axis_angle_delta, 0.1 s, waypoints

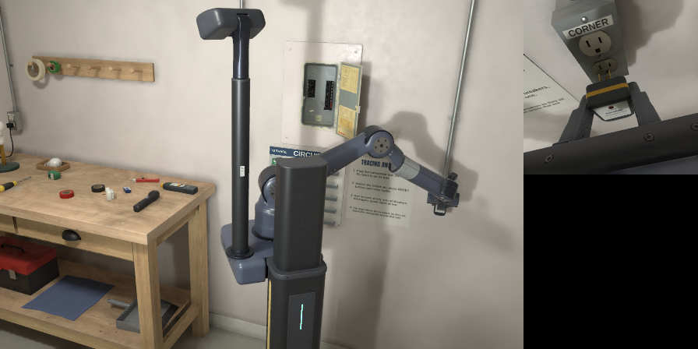R 122 -722 96, 66 -49 -57, -59 -81 1, 45. Base. Camera -1291 440 806, 90 -26 -34, -27 -96 2

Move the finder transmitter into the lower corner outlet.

position: 0.2 -0.1 0.0; rotation: -0.35 -0.94 0.02 0.2; gripper: 3.6
base: 0.0 0.0 0.0
